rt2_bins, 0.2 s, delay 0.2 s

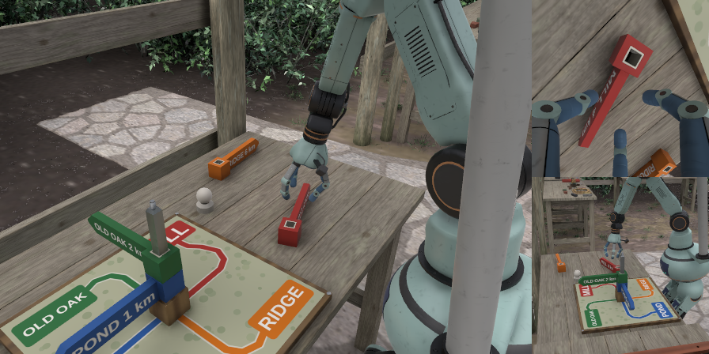R 370 -110 847, 15 16 -98, 93 32 20, 64, tips 0 -40 147, 34 20 146, -35 20 147. Base. Camera -99 651 1434, 51 -68 -52, -80 -60 1

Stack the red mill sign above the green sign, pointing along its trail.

0 129 127 110 128 129 128 140 128 128 128 128 128 128 128 128 128 128 128 128
